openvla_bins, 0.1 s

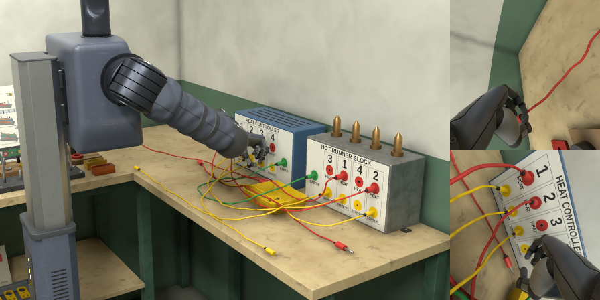R 113 53 1963, 43 90 4, 58 -31 75, 8, tips 18 31 107, 18 63 108, 6 44 74, -10 40 66, -21 39 59. L -498 -118 2336, -42 74 53, -58 24 -78, 0, tips 18 -39 106, 20 -51 108, 6 -45 63, -11 -43 56, -22 -42 51. Base. Camera 1542, 0 -96 -29

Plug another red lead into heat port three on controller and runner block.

128 135 133 130 130 126 20 128 128 128 128 128 128 128 128 128 128 128 128 128 128 128 128 128 128 128 128 128 0 128 128 128 128 128 128 128 128 128 128 128 128 128 128 128 128 128 128
